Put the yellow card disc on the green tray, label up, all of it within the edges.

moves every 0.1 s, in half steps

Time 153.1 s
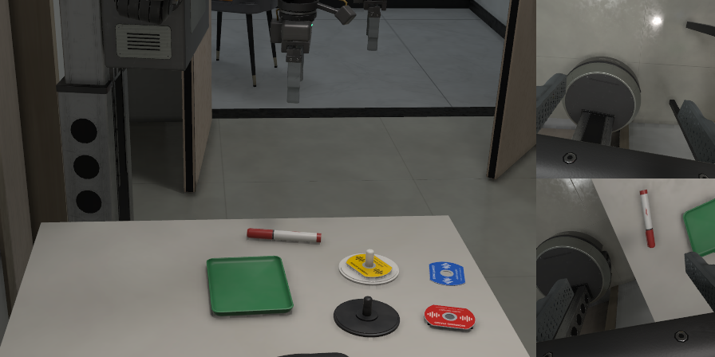C525 R511628622500600500492500400110e451542611 L556635726500600500492500400110e514543776

R500502500 L500502500
R500508500 L500508500
R499522502e500518500 L500522500e500518500
R499538502e500536500 L499538502e500534500
R500550500e501546498 L500550500e502544501
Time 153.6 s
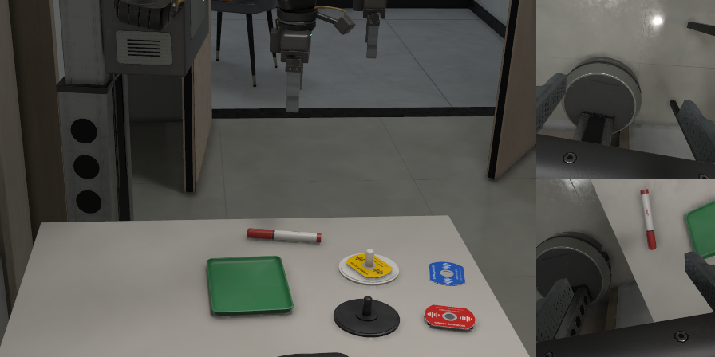C525 R511634622500600500492500400110e452546611 L556641726500600500492500400110e514546776

R502552501e502546497 L502550501e503544500
R500546500e500542500 L500546500e500542500
R500538500e498538503 L499540502e497540500
R500526500e495532506 L499526502e494532501
hold
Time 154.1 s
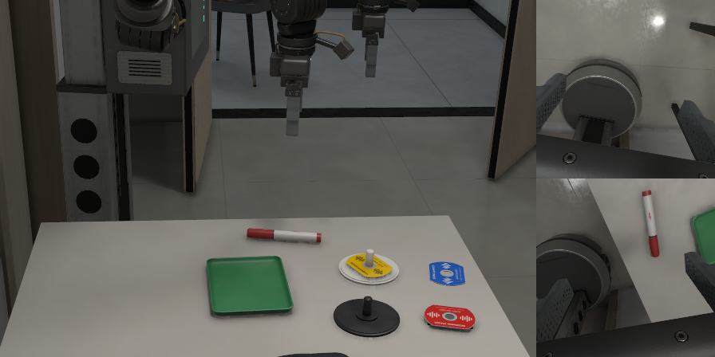C525 R511643622500600500491500400110e452557611 L556650726500600500492500400110e514557776

L500502500
hold
hold
hold
R511516488500514500466
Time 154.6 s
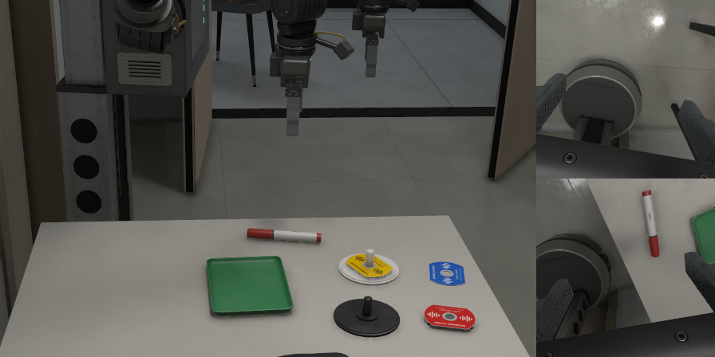C525 R512643622500600500491500400110e451557611 L556650726500600500492500400110e514558776

R523530472500530500500
R537544458500536500500
R546554449500536500500
R550560443500536500500
R552560441498536499500
